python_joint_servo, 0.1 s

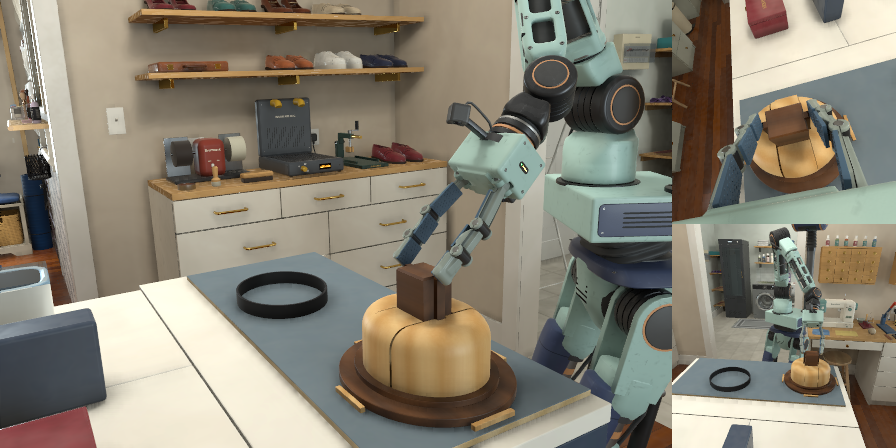R joints -25 30 40 124 67 -36 124, 403 442 1048, 61 38 -70, 53 -85 0, 67. Torso joints 433. Camera 474 1128 1259, 6 -97 -23, -100 -5 -4
arm.servo_j([-0.435, 0.518, 0.693, 2.161, 1.177, -0.637, 2.158])
arm.gripper.move(0.067)
torso.move(0.433)

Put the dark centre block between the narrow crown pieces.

arm.servo_j([-0.444, 0.596, 0.682, 2.167, 1.069, -0.685, 2.244])
arm.gripper.move(0.057)
